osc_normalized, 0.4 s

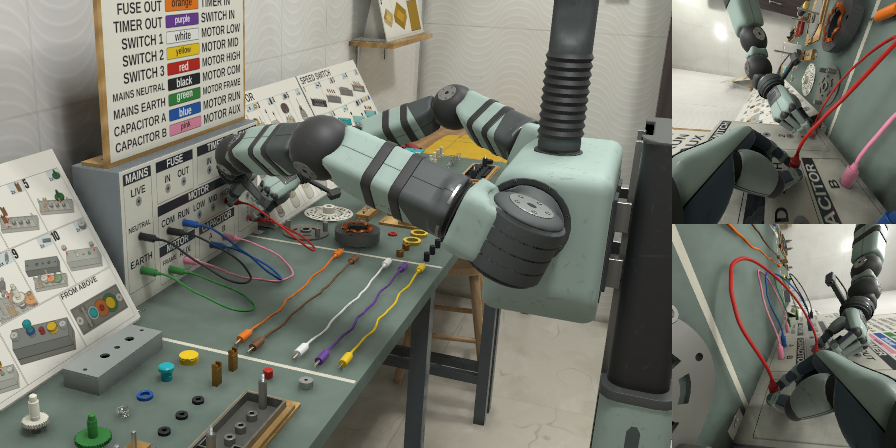R 658 -227 47, 56 19 -81, 2 97 24, 0, tips 14 32 104, 14 50 105, 6 37 53, -8 37 47. L 664 -131 110, 53 -22 -82, 0 97 -25, 0, tips 16 -31 104, 14 -49 106, 6 -37 53, -8 -36 47. Base. Camera -66 1184 566, 34 -88 -32, -93 -37 3

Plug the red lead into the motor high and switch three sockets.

[0.061, -0.002, 0.004, 0.000, 0.000, 0.000, 1.00, 0.000, 0.000, 0.000, 0.000, 0.000, 0.000, 0.000, 0.000, 0.000, 0.000, 0.000, 0.000, -0.019, -0.015, -0.008, 0.000, 0.000, 0.000, 1.00, 0.000, 0.000, 0.000, 0.000, 0.000, 0.000, 0.000, 0.000, 0.000, 0.000, 0.000, 0.000, 0.000, 0.000, 0.000]
